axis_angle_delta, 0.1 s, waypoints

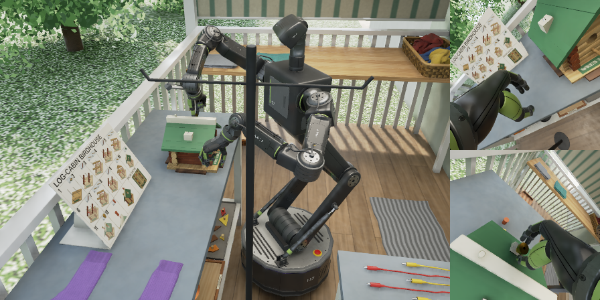R 432 -176 200, 1 2 -100, -47 -88 -2, 32, tips 14 23 125, 24 70 125, 7 70 125, -10 41 59, -21 39 55. L 463 133 131, 3 3 -100, -84 54 -1, 37, tips 15 -21 124, 24 -73 125, 7 -73 125, -10 -40 66, -21 -39 60. Base. Camera 881 1273 942, -32 -79 -53, -92 39 -3

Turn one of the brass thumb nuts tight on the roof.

right position: -0.1 0.1 0.3; rotation: -0.04 0.02 1.00 19.6; gripper: 3.1; thumb: 0.1 0.1 -0.1; index: 0.0 0.0 0.0; middle: 0.0 0.0 0.0; ring: 0.0 -0.1 0.4; little: 0.0 0.1 0.3
left position: 0.0 0.0 0.0; rotation: -0.65 0.74 -0.17 0.6; gripper: 3.8; thumb: 0.0 0.0 0.0; index: 0.0 0.0 0.0; ring: 0.0 0.0 -0.1; little: 0.0 0.0 0.0
base: 0.0 -0.1 0.0
